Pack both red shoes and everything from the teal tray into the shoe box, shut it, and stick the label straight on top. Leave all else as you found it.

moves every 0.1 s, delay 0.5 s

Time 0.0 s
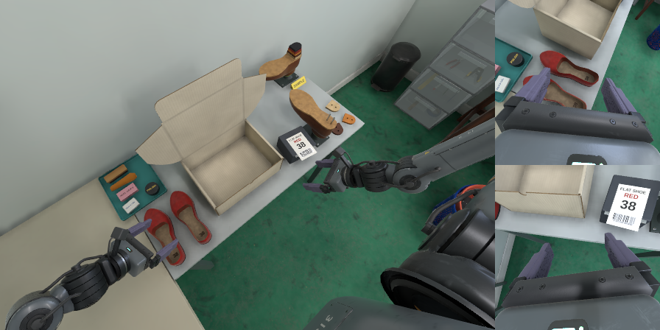C565 R559680323444575534556504583094e630560306 L439669274541570558582500443094e414628160 E461565

hold
L503504503500497500500
L507511508499492501497
L514522514498485501500
L520532520498479501493
L521537522497477501500
L518538521497476501491
L513532517497475501500
L509524511497475501500
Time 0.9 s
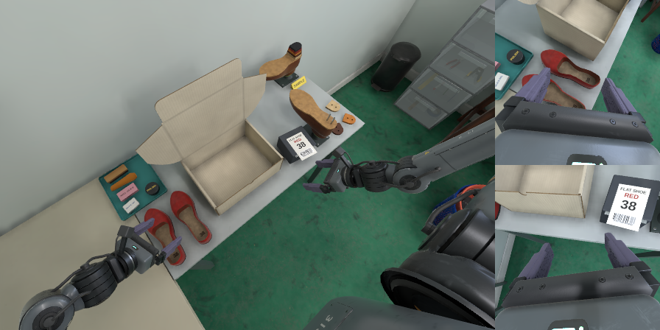C565 R559680323444575534556504583094e630560306 L442674277532572562589500454094e418632161 E461565

L504516507497475501500
L501510504497475500497e519508508
L501506502498475500500e512506512
L501504501498476500500e499501519
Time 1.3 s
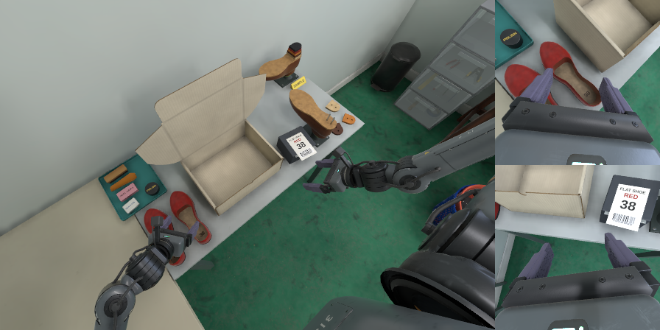C565 R559680323444575534556504583094e630560306 L450690286508575566599499488085e434643163 E461565

L499504500498476500500e487496529
L496505500498475500500e486494535
L496507500498480500500
L498509501499487500500
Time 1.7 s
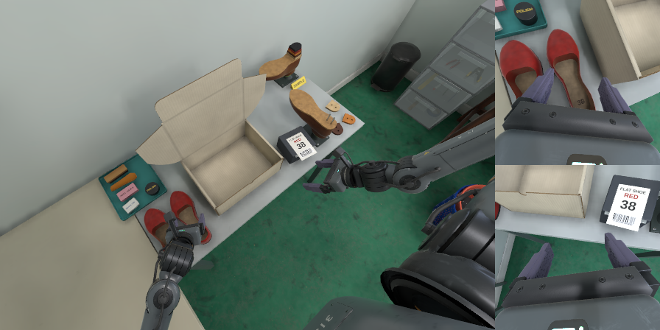C565 R559680323444575534556504583094e630560306 L451695289484578561597499526082e442647167 E461565

L498508501500493500500
hold
hold
hold
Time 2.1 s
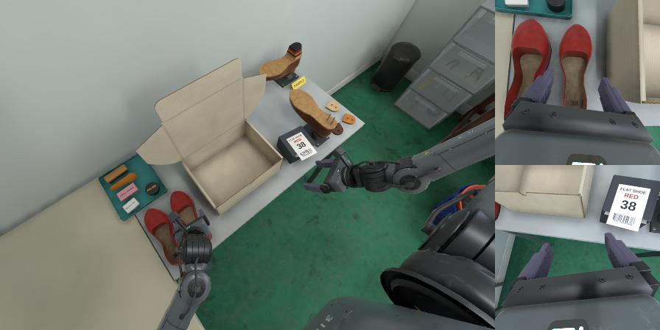C565 R559680323444575534556504583094e630560306 L451697289467579551584500555082e439645176 E461565

L501501500
L499506502
L496511504
L494517506500501500500
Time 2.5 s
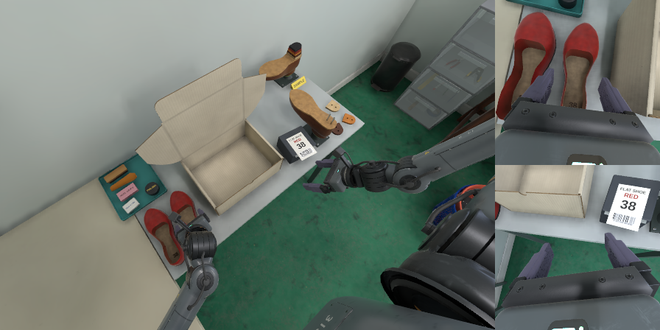C565 R559680323444575534556504583094e630560306 L450699289462580547578500562082e439645182 E461565

L494522507
L496522504
L499518501500501499493
L499513500
L499508500500500500500
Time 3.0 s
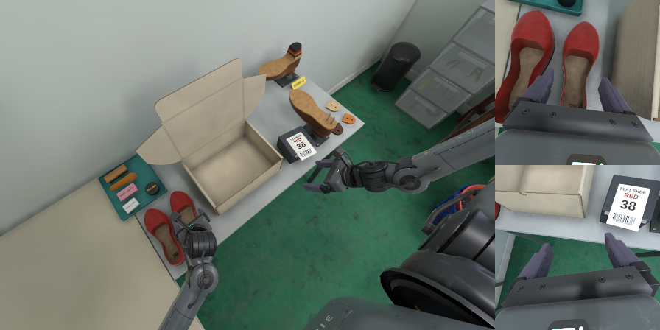C565 R559680323444575534556504583094e630560306 L449703290463580547579500562082e441646182 E461565

Le505501500
L501500500
L501500499500500500493
hold
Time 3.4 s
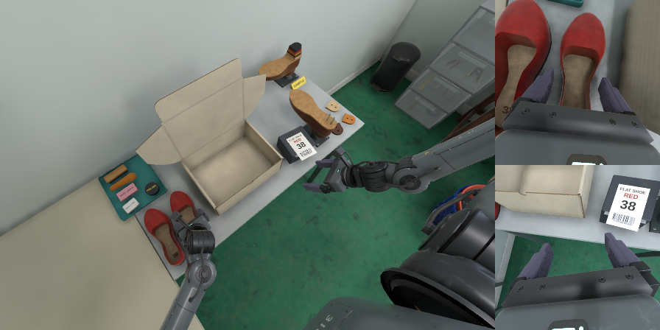C565 R559680323444575534556504583094e630560306 L448712292464580548579500561082e444647182 E461565

L499500500500500500493
hold
L500500500500500500493
hold
